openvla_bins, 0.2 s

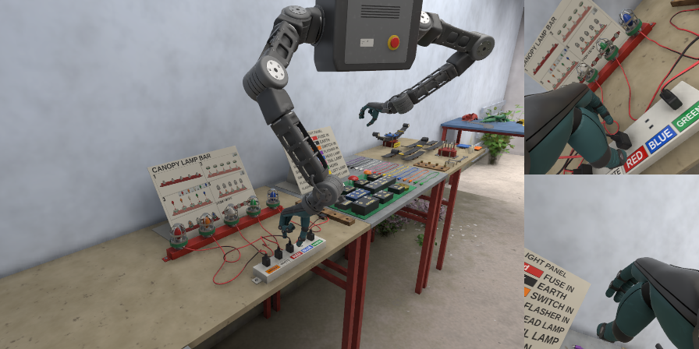R 527 -278 1583, -25 61 75, -40 -77 50, 42, tips 15 18 124, 24 75 126, 6 75 125, -10 40 66. L 95 203 986, -16 96 21, 65 26 -71, 29, tips 15 -17 125, 15 -77 125, 6 -45 79, -10 -41 67. Base. Camera 588, -2 -95 -32

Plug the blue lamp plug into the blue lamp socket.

128 128 128 128 128 128 111 128 128 128 128 128 128 128 128 128 128 128 128 127 111 125 128 131 129 77 128 128 128 128 128 128 128 129 125 128 128 128 128 128 128
